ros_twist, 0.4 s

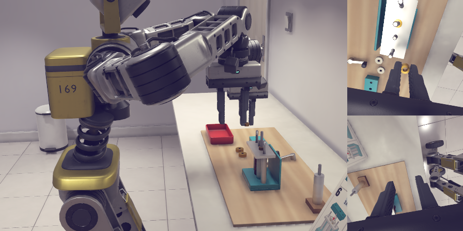R 317 -266 293, 0 0 -100, -100 0 0, 37. L 419 44 182, 0 0 -100, -100 1 0, 15. Base. Camera 140 -1178 581, 5 96 -29, 100 -6 -3

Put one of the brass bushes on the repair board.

right_twist: {linear: {x: 0.000, y: 0.000, z: 0.000}, angular: {x: 0.00, y: 0.00, z: 0.00}}
right_gripper: {position: 0.037}
left_twist: {linear: {x: -0.094, y: 0.125, z: -0.195}, angular: {x: 0.00, y: 0.00, z: 0.00}}
left_gripper: {position: 0.000}
cmd_vel: {linear: {x: 0.000, y: 0.000}, angular: {z: 0.000}}
